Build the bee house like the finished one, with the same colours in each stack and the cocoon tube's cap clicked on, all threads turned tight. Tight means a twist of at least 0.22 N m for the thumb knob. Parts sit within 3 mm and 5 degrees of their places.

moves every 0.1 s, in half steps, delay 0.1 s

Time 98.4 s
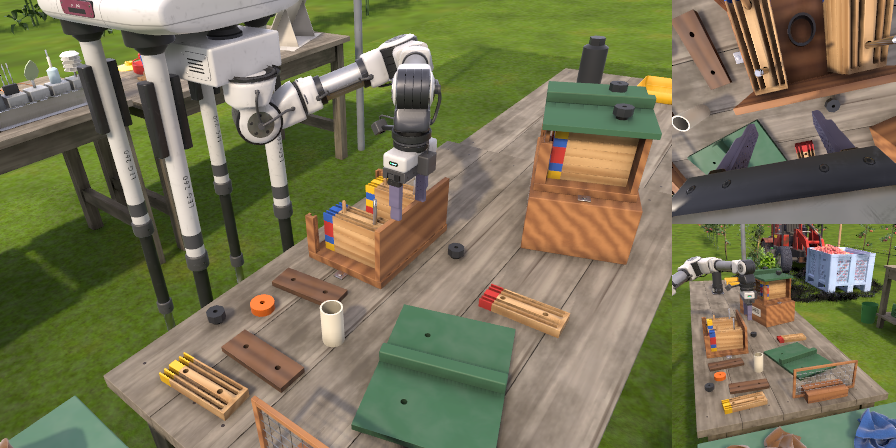C532 R532626462499600500563501578076e535577553

R590556439
R591556441499498498500
R589558442499498498500
R589558442499498498500
R589558442499498498500
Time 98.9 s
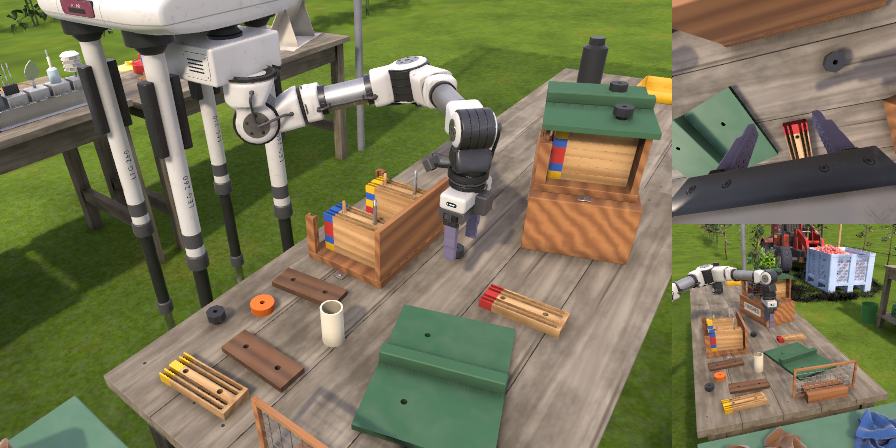C532 R552639448499600500562500579076e539585537

R589556442499498498500
R587556442499498498500
R576548451
R557538462
R534522478
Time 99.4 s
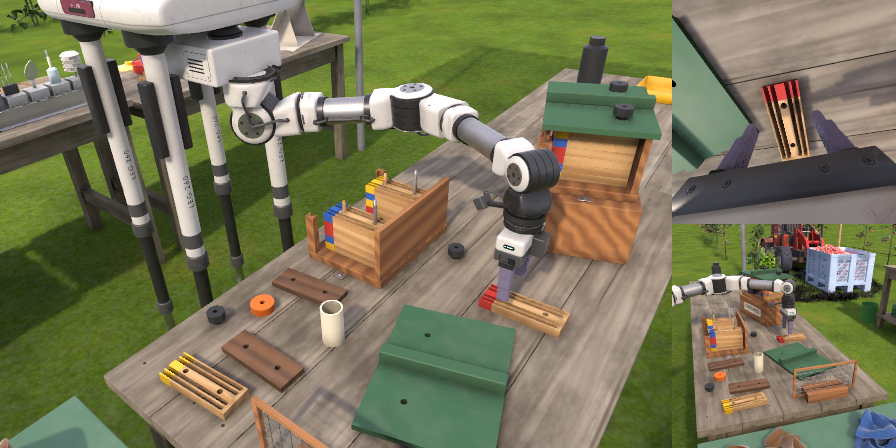C532 R575653433499600500561501579076e538594517

R513510491
R504502498
hold
hold
R500514500
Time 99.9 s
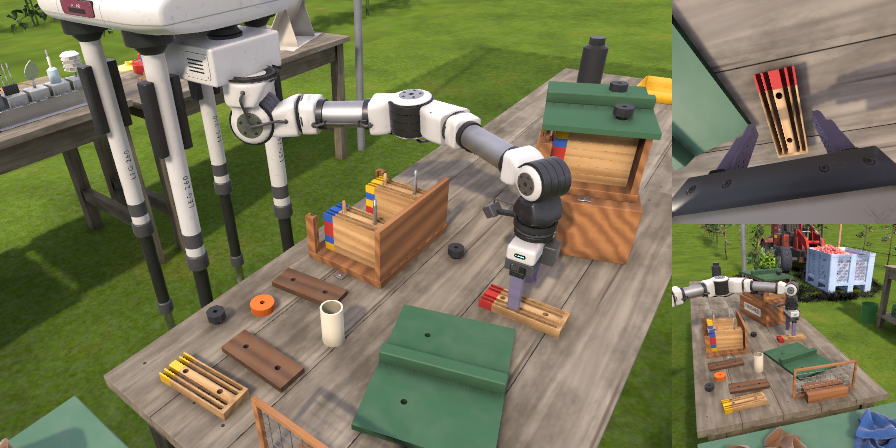C532 R578655432500600500561500579076e537596512

R499534498500502500500
R499546498500504500500
R501546497
R500530500
R500514500
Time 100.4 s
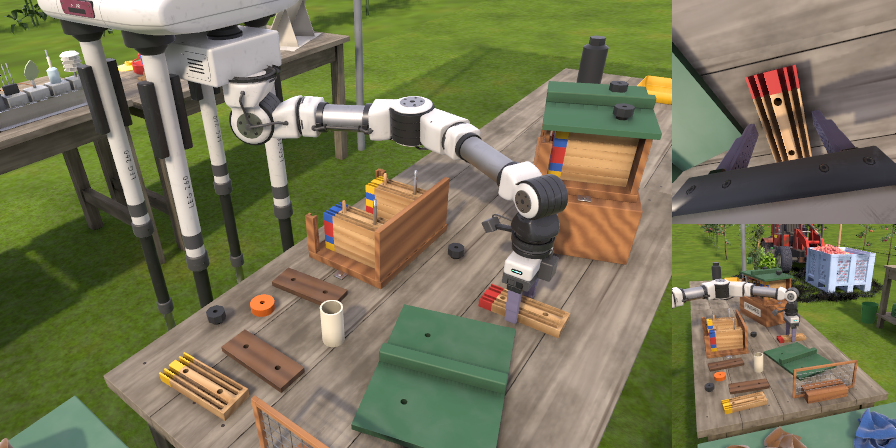C532 R578663431500600500562500578076e537600512

hold
R500500500500500500468
hold
hold
hold
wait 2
